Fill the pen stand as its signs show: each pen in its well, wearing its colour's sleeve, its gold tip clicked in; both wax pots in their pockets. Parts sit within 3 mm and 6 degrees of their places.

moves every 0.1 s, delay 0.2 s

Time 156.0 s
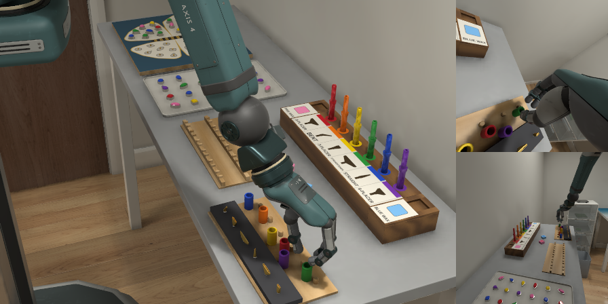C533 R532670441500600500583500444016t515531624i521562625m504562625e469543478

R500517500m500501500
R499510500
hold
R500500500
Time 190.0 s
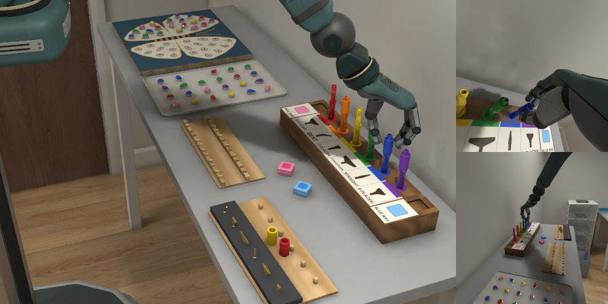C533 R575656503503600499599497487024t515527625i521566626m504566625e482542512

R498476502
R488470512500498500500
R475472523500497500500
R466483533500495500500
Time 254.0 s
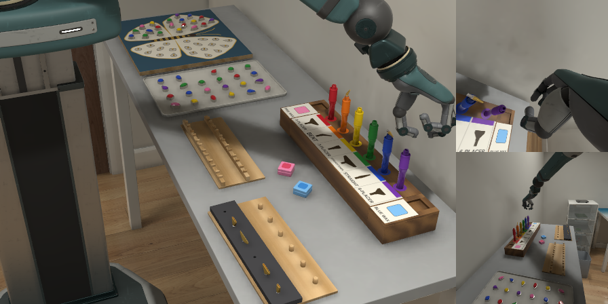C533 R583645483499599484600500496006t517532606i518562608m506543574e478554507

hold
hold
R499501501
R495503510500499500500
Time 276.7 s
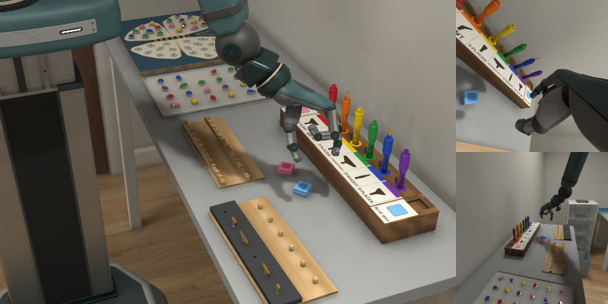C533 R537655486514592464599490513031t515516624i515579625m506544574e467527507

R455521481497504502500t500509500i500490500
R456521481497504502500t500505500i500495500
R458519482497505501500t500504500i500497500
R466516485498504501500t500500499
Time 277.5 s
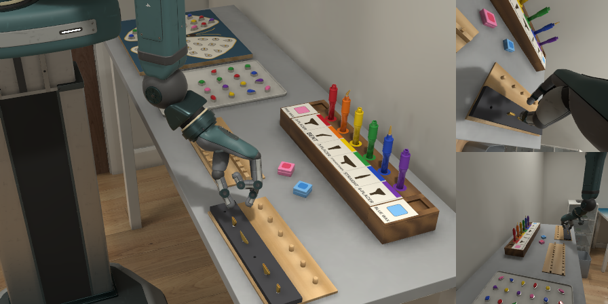C533 R505670472507590457600494503008t515530624i516561625m506544574e466535493

Rt500500501i500502501m500501500
R500501499m500500501
R500508499
R499516500t500499500
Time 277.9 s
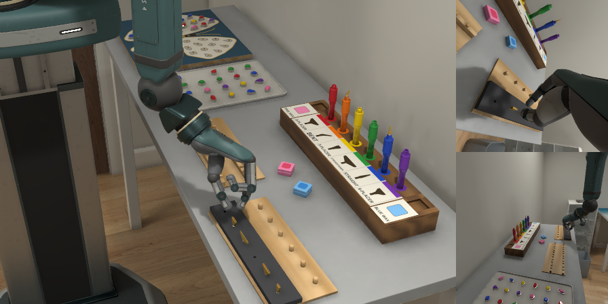C533 R503671471506590456600494503003t516534624i516559625m506544573e466536493

R499519500
R500516500
R500509500
hold
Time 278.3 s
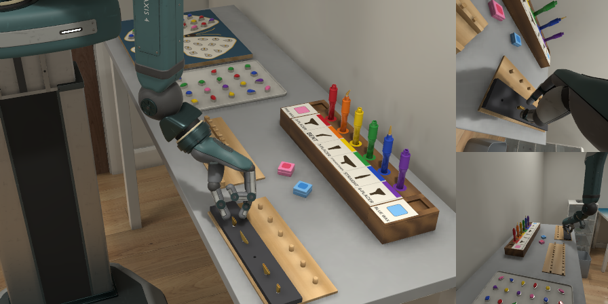C533 R503676471506590456600495503005t515532625i516561626m506543574e468541492

hold
R500500500
Rt500505500i501494500
hold
Rt500505500i501493500
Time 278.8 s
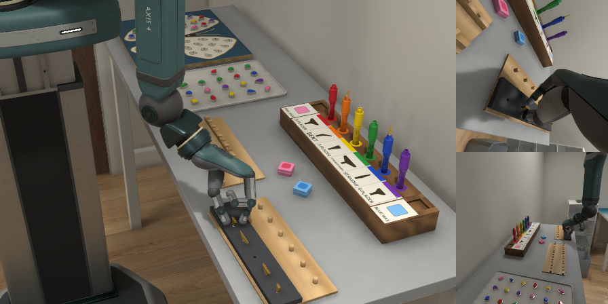C533 R503679471506590456600494503005t515532624i516561626m506543574e469543491

Rt500505500i501493499
Rt500505500i500495499
Rt500501499i500497499
Rt500505498i500493498m500500499
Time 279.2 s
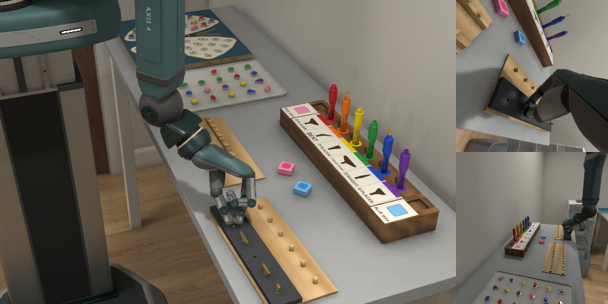C533 R503679471506590456600494503000t515538625i517554626m506543574e469543491

R500497500t501509496i502489496m500500497
R500495500t501512496i502487495
R500491500m500500497
R499489500t501512496m500500497
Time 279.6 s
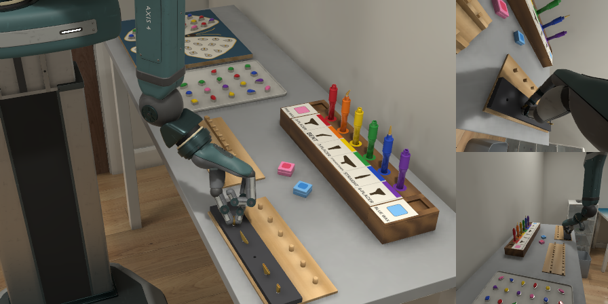C533 R503678471506590456600494503000t515538624i517552626m506543572e468543491

R499492500m500500497
Rm500500497
hold
Rm500500497
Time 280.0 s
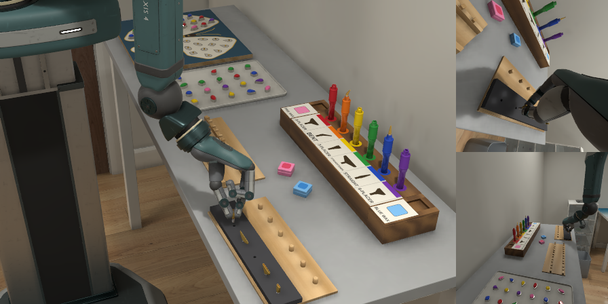C533 R503675471506590456600494503000t515539624i517552625m506543568e467539492

R501498500
R506488501500499500500m500500497
R514479503500498500500
R530476506501496500500
R544478510501494500500m500501499
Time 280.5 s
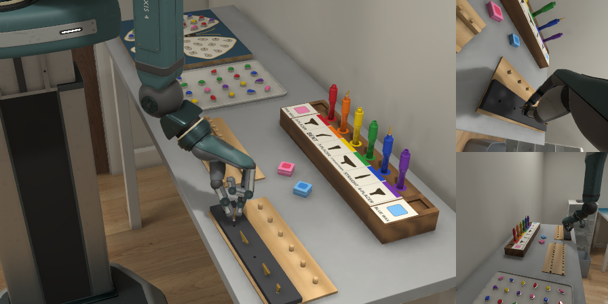C533 R504673471506590456600494503000t515539624i517552625m507543565e467538492

R553480512500493500500
R554480512500493499500
R554480512500494499500
R554480513501495499500
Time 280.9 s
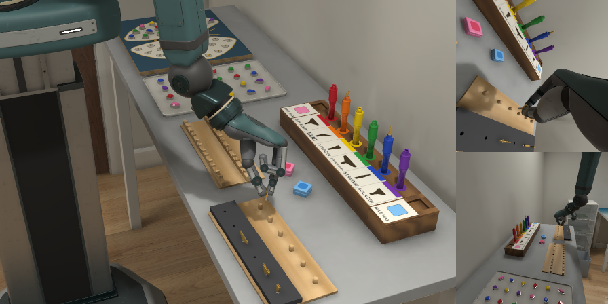C533 R520664475509590457599495510000t515539624i517552625m507544563e466531499

R555481514501495499500
R555481514500495499500
R554482514500495499500
R554483514500495500500
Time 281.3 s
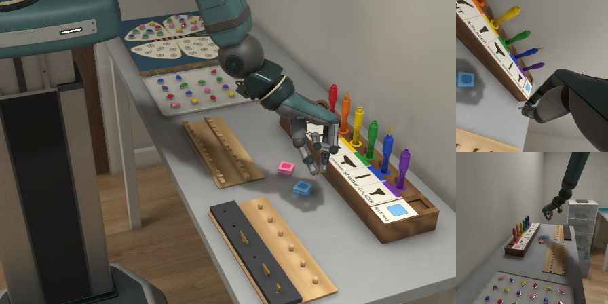C533 R543656480514590458598494518000t515539624i517552625m507544563e468531505

R554485515500496499500
R553487515501496499500
R544490514500497499500
R532494511500497499500
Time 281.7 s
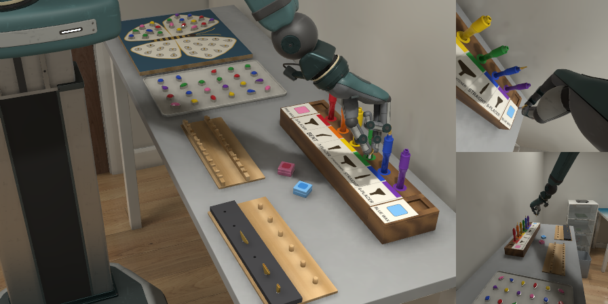C533 R566649485516590460597493525000t515539624i517552625m507544563e472536510

R516498507
R505499503
hold
hold
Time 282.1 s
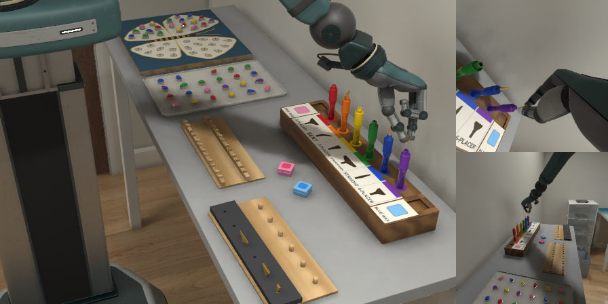C533 R579646490518590461596493528000t515539624i517552625m507544563e476543512

R500501500499500498500
R500502500499499497500
R500504500499499498500
R500505500
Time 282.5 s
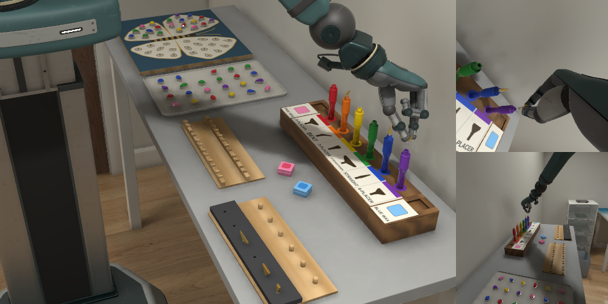C533 R580646490520589460595491529000t515539624i517552625m507544563e476543512

R500505500
R499504500
R499503500
R500503499
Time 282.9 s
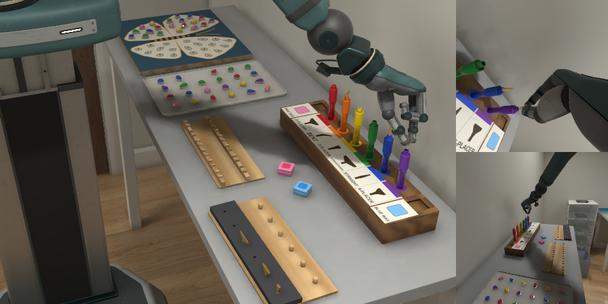C533 R580648490521589460595490529000t515539624i517552625m507544563e477545512

hold
hold
hold
R499502500
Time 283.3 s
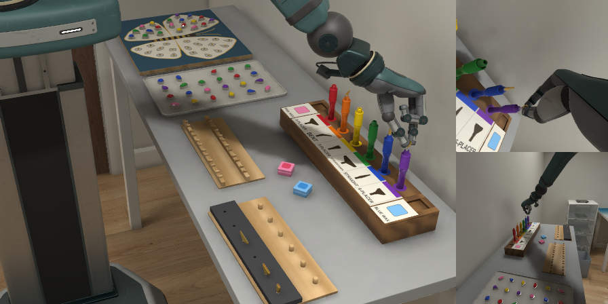C533 R580649490521589459595490529000t515539624i517552625m507544563e477545512

R499503500
R500504500
R500505500
R500506500
R500506500
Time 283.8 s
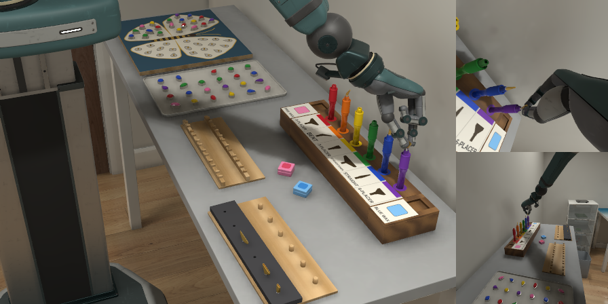C533 R580649490522589459595490529000t515539624i517552626m507544563e477546512

hold
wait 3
R499501500
R499498500
hold
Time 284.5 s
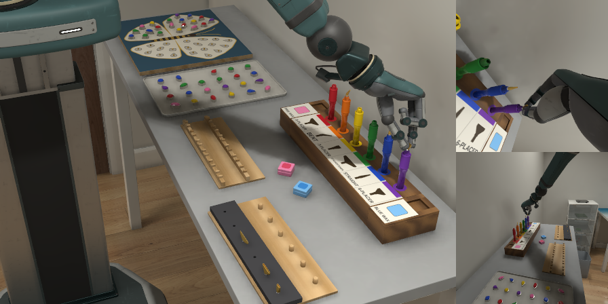C533 R580650490522589459595490529000t515539624i516552626m507544563e477547512

hold
hold
Rt501506498i501494498
Rt499500500i500499500
Rt500498500i500502500
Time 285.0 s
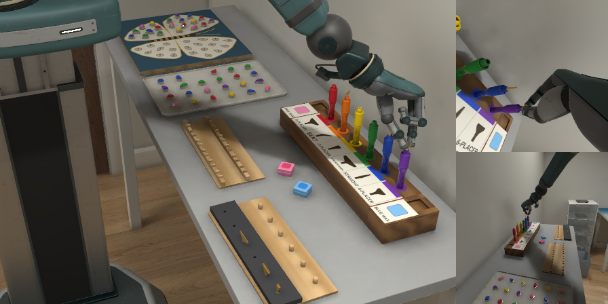C533 R580650490521589460595490529000t515539624i516552626m507544563e477546512

Rt500496500i500504500
Rt500492500i499509499m500499503
Rt501492500i499510498m500500506
Rt501496500i499509499m500500506
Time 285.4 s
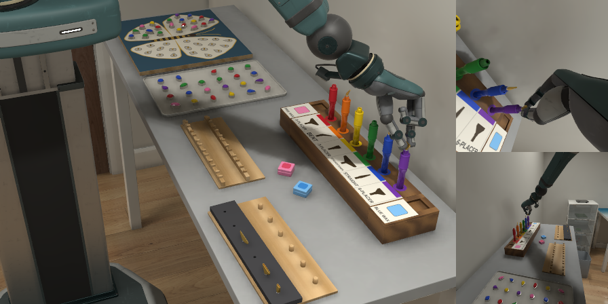C533 R580650490521589460595490529000t515535624i517553626m507544563e477546512

Rt501500500i499505500m500500503
R497495499500500500500t500502500m500500502
R493486497500501500500m500500502
R481488492501503501500i500499500
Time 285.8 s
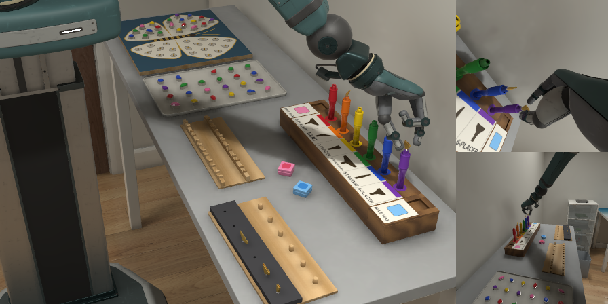C533 R579649490521589459595490529008t516531624i515563625m507544570e477545512

R464502486502505501500m500500502
R452515481502507501500m500500502
R448519479503508502500
R448519479503508502500m499500502
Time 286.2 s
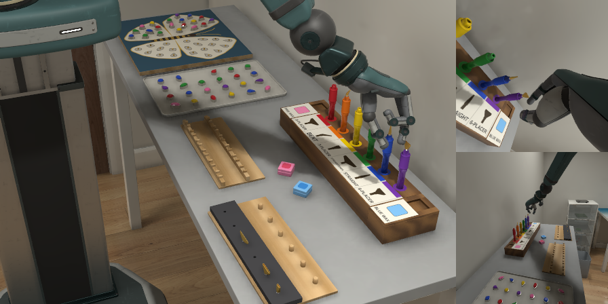C533 R567649485518590460597490523007t515531624i515562625m507544572e473537509

R449519478502508502500
R449519478502509501500m500500501
R448520478503509502500
R448519478503510502500
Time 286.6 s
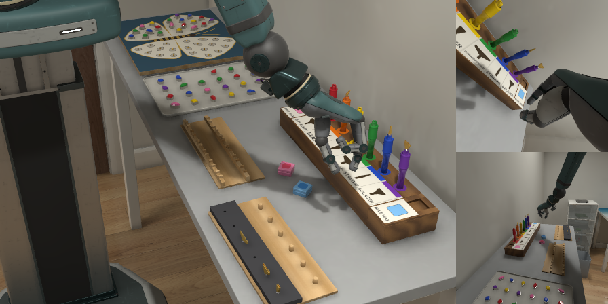C533 R548656477513591462599492513007t515531624i515562625m506544574e470534505

R448519477503510501500
R448519477502510501500
R448519478502511501500
R454517480503510501500
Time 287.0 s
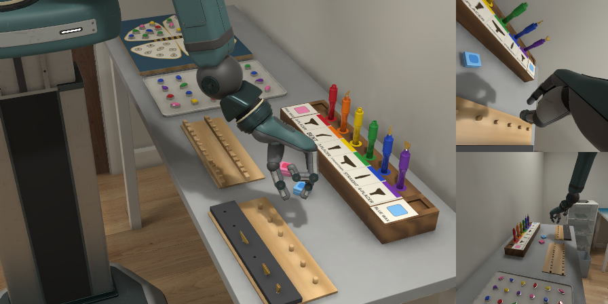C533 R526664469506593464600493498007t515531624i515562625m506544574e467533498

R463514484502508501500
R476508489501505501500
R489504494
hold
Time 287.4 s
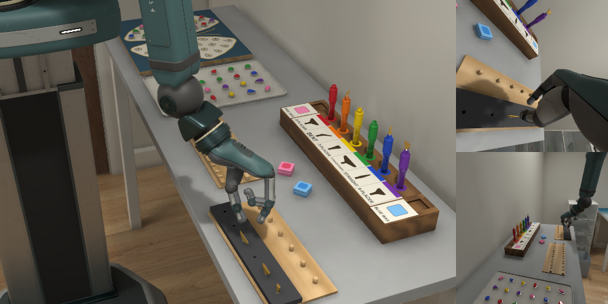C533 R509671462501594467599494486007t515531624i515562625m506544574e464535490

hold
hold
hold
R499508500
R499516500
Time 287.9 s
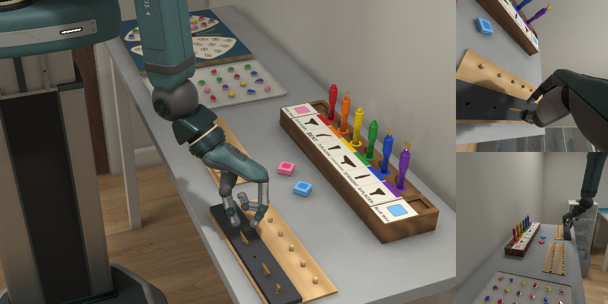C533 R508671461500594467599494484007t515531624i515562625m506544574e463536488

R500519500
R501516500
R500509500
hold
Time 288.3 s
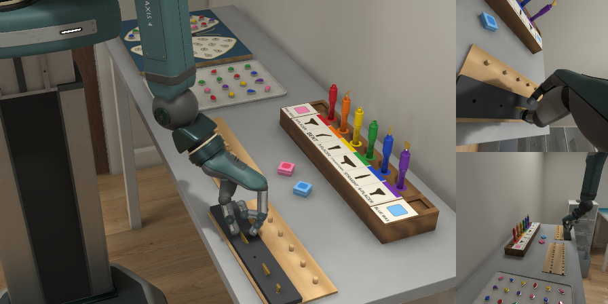C533 R508677461500594467599495484007t515531624i515562625m506544574e465540487

hold
R500500500
Rt500505500i501496500
hold
R500501500t500505500i500496500
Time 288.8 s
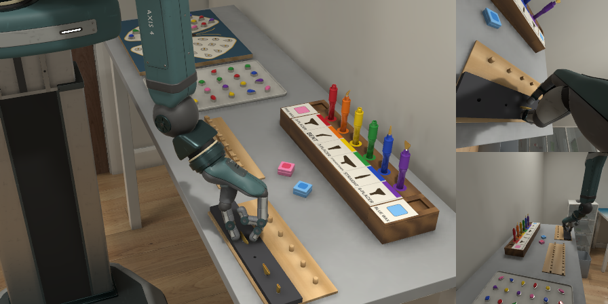C533 R508679461500594467599495484006t515532624i516561625m506544574e466543487

Rt500505500i500496500
Ri500496500
Rt500505500i500495500
Rt500505500i500495500
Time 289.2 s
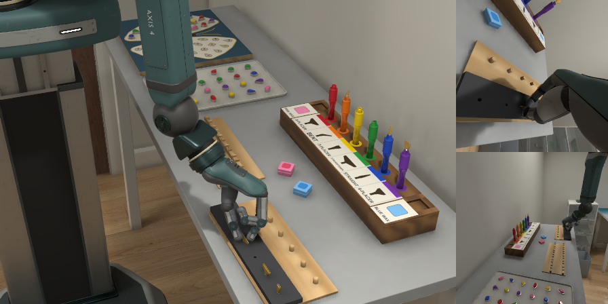C533 R508679461500594467599495484000t515537625i516557625m506544574e466543486

Rt500502500i500497500
Rt501506498i501494498m500500499
Rt502510496i502490496m500500497
hold
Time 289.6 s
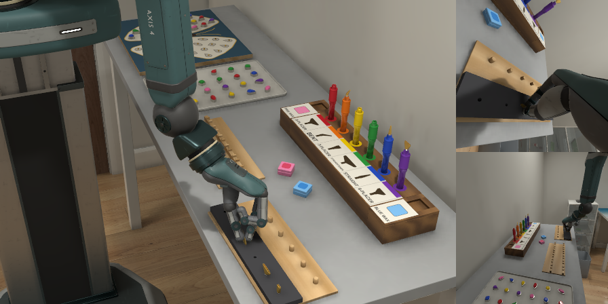C533 R508679461500594467599495484000t514540625i516554626m506544574e466543486

Rt501506498i501495498m500500497
Rt501504498i500496498m500500497
Rm500500497
Rm500500497
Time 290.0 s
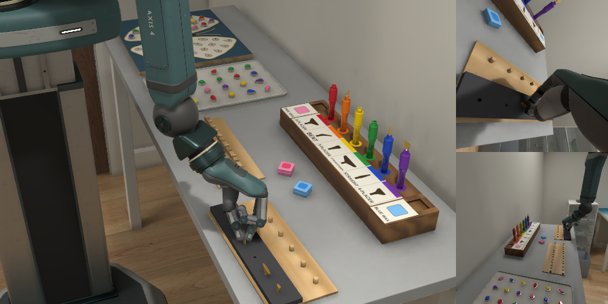C533 R508679461500594467599494484000t515541624i517553625m507544570e466543486

R500497500m500500497
R500494500
R500491500
R499489500
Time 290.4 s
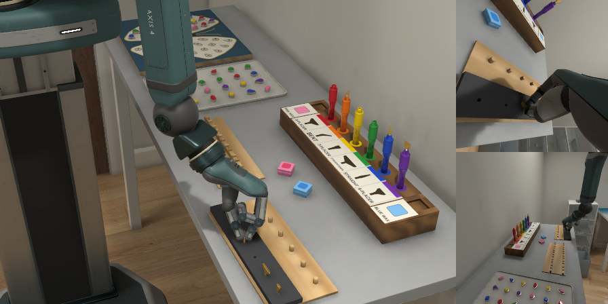C533 R508678461500594467599494484000t515541624i516553625m507544567e466543487

R499492500
hold
hold
hold
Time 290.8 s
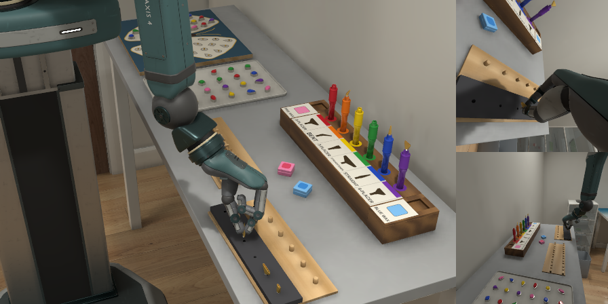C533 R507675461500594467599494484000t515541624i516553625m507544566e465539487

R504490503500499500500
R509480508500498500500
R519477519500494500500
R529481529500491499500
R536482535500490499500
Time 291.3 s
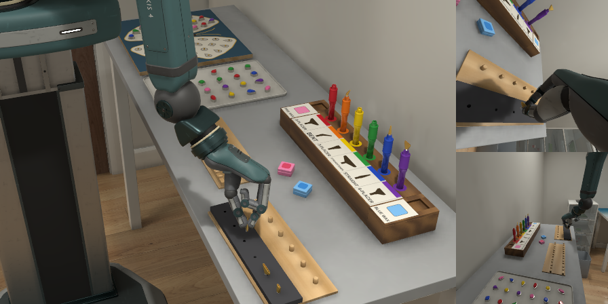C533 R510670463501594467599494487000t515541624i516553625m507544566e464534491

R537483536500490499500
R537483537500490499500
R537483537500490499500
R538482537500491499500
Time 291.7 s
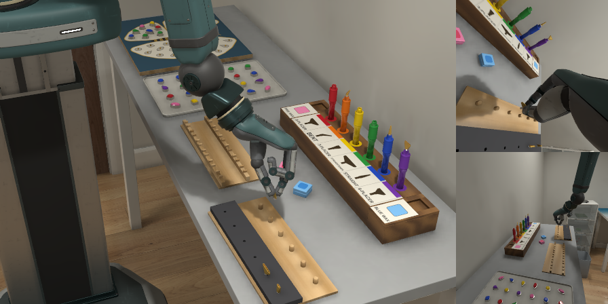C533 R522663475506594467600494499000t515541624i516553625m507544566e466530499

R538483537500491499500
R539483537500491498500
R539484536500492498500
R539485535500492499500
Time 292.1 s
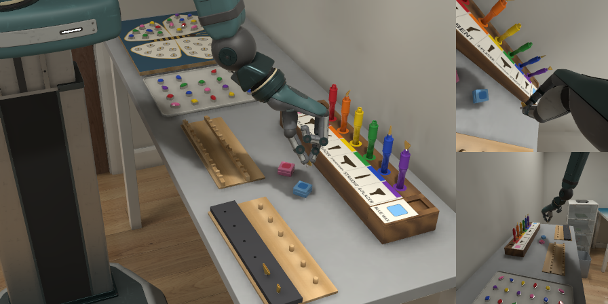C533 R538656490511594468599493513000t515541624i516553625m507544566e468528509

R540486534500492499500
R541487533500493498500
R540488531500494498500
R534492524500495499500
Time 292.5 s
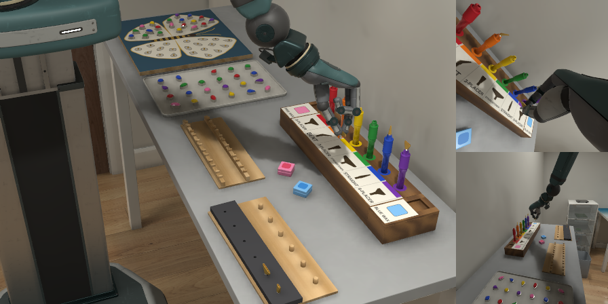C533 R556649506517594469596491525000t515541624i516553625m507544566e471530519

R526496517
R514498508
hold
R500500501500500499500t500504499
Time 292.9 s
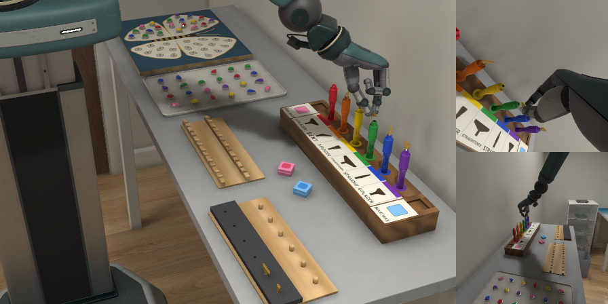C533 R569647514519593470595490531000t515541624i516553625m507544566e473534522

R499500501
hold
hold
R499501500501501500500
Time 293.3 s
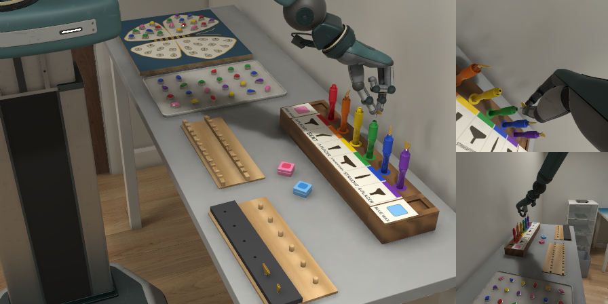C533 R570647515520593470595489531000t515540624i516553625m507544566e474534522

R499502499502502500500
R500504499
R500504500
R500504500
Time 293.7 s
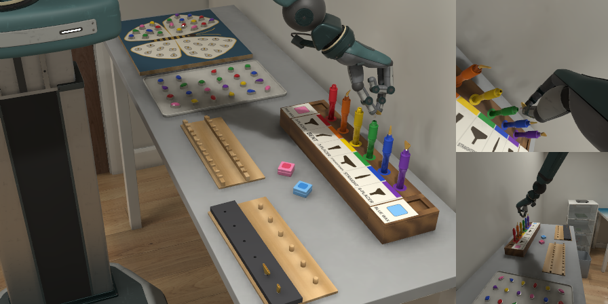C533 R570647515520594471595489529000t515540624i516553625m507544566e474534522

R500503500
R500503500
R499503500
hold
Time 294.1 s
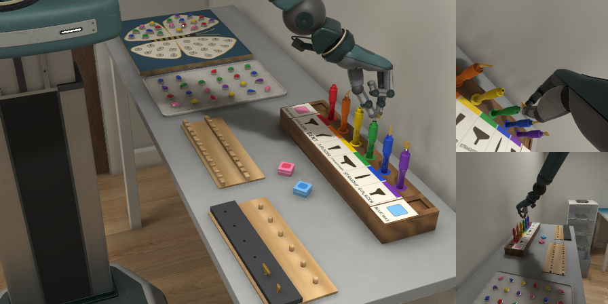C533 R570649515520594471595489529000t515540624i516553625m507544566e474536522

hold
hold
hold
R500502500
R500504500
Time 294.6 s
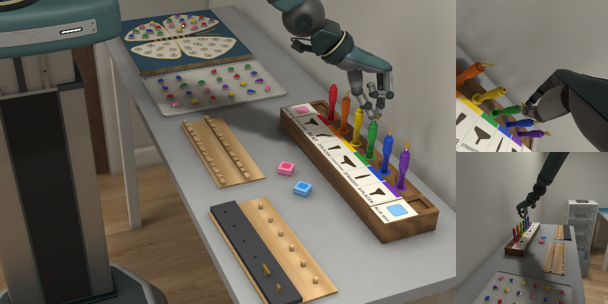C533 R570649515520594471595489529000t515540624i516553625m507544566e474536522

R500504500
R500504500t501506498i501495498
R500505500t502507498i501493498m500501499
R500505500t502508498i501492497m500501498
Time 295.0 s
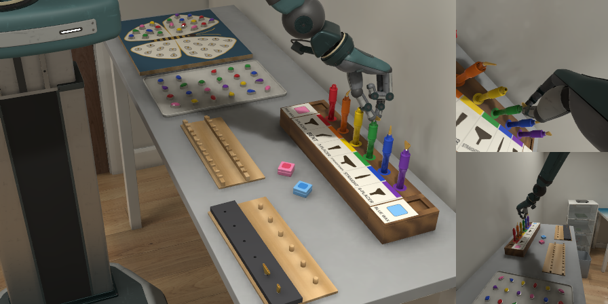C533 R570650515520594471595489529000t514541624i516553625m507544566e475537522

R500504500t502509498i502491497m500501498
Rt502510497i502489496m500500498
hold
hold
R500501500
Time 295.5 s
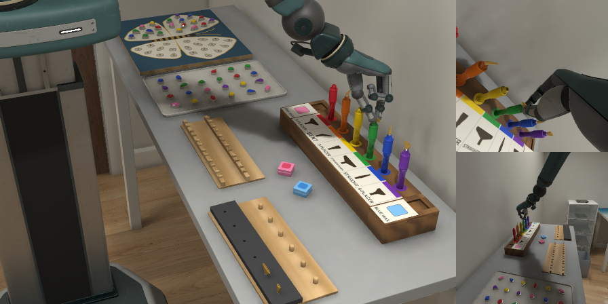C533 R570651515520594471595488529000t514542624i517553625m507545564e475537522

R500499500
R500498500
hold
Rt502506498i501493497
Rt501503499i500496498
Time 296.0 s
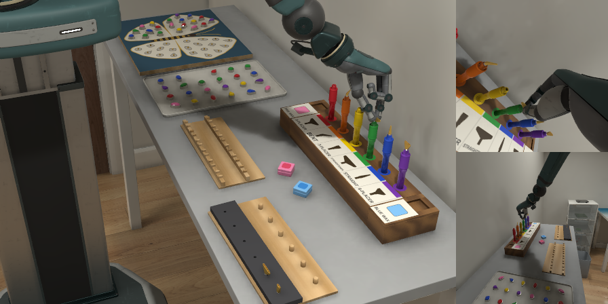C533 R570651515520594472595489529000t515542624i517553625m507545563e475537522

Rm500500501
Rm500500502
hold
Rt501503499i501497499
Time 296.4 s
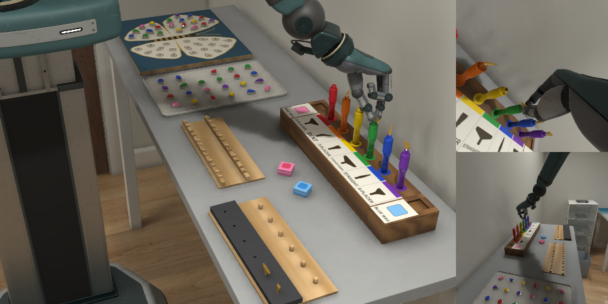C533 R570650515520594472595489529000t515541624i516553625m507545565e475537522

Rt500501500i500499500m500500499
Rt500499500i500501500
Rt500497500i499503500
Rt500495500i499505500
Rt500492500i499507500m500500502
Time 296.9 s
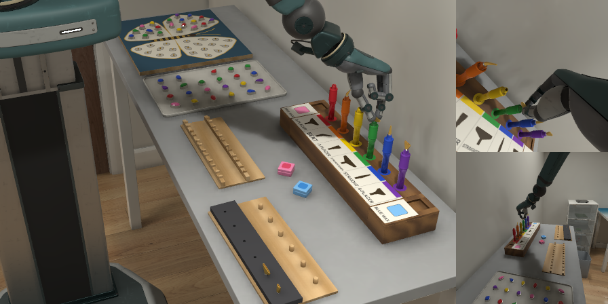C533 R570650515520594472595489529000t515539624i516555625m507545564e475537522

Rt500494500m500497505
Rm500498505
R500498499m500500503
R498490497m500500502
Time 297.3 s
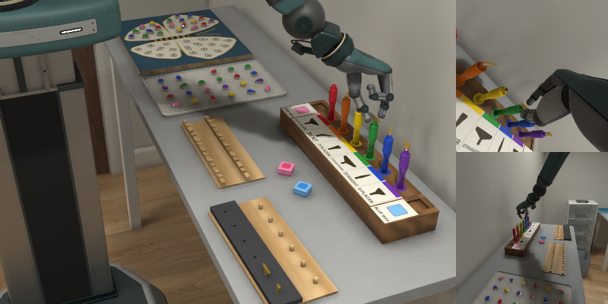C533 R570650515520594472595489529005t515532624i516561625m507543568e475537522

R494484493499500500500m500500502
R484491480498502500500
R475503467497503500500m500500502
R470511459496504500500m499500502
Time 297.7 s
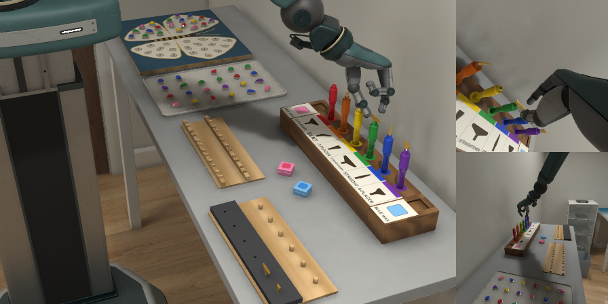C533 R568646513520593470595489529006t515532624i515562625m507543571e473534522

R470513458496504500500m499500502
R469513458496505500500m500501502
R468513457496505500500
R469513457496505500500
